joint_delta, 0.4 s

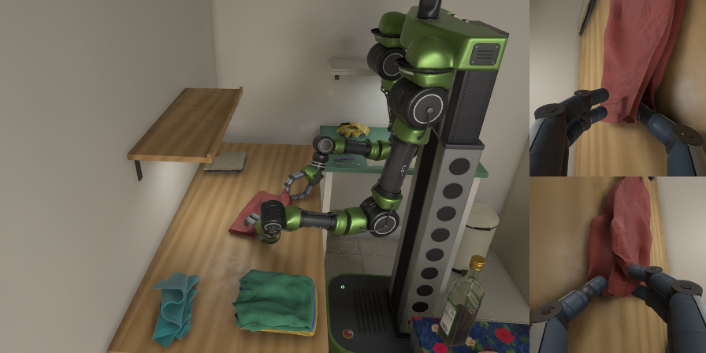R joints -12 -25 127 18 -86 -7, 417 -70 36, 73 46 -51, 57 0 82, 24, tips 0 -21 145, 12 20 147, -12 20 146. L joints 14 3 101 27 -104 -51, 545 171 39, 52 -72 -46, -50 18 -85, 22, tips 0 20 145, 12 -19 146, -12 -19 146. Torso joints 589. Base. Camera 395 1255 891, 8 -86 -51, -100 -9 -1

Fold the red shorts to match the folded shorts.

R505495505501499495501t500500500i500500500m500500500 L504499504501496498499t500500500i500500500m500500500 B500500500
